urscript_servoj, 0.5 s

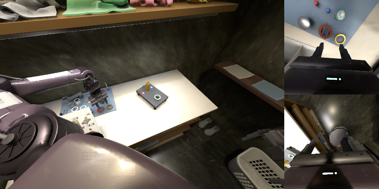R joints 156 67 -143 131 -83 23 -156, 355 -300 294, 0 0 -100, -87 -50 0, 110. L joints 99 95 -120 104 -71 -6 -10, 330 489 89, 0 0 -100, 95 -31 0, 53. Torso joints 821. Base. Camera 122 38 688, 56 31 -77, 48 -88 0
servoj([2.7273, 1.1620, -2.5022, 2.2856, -1.4555, 0.3992, -2.7191]) # right
rq_move(0) # right
servoj([1.7348, 1.6628, -2.0873, 1.8224, -1.2306, -0.0982, -0.1723]) # left
rq_move(133) # left
set_torso([0.821])
set_base([0.000, 0.000, 0.0000])

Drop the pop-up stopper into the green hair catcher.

servoj([2.7224, 1.1594, -2.5033, 2.2827, -1.4514, 0.3965, -2.7195]) # right
servoj([1.7574, 1.8855, -2.0925, 1.7069, -1.2417, -0.1080, -0.4899]) # left
set_torso([0.822])
set_base([0.000, 0.000, -0.0002])
